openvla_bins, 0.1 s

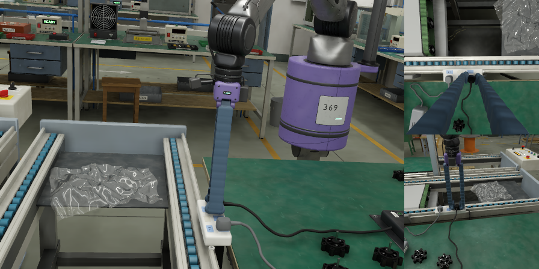R 33 164 1162, -8 95 32, 1 -32 95, 28. Camera 613, 8 -95 -32

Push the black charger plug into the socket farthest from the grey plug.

128 130 129 128 128 128 26
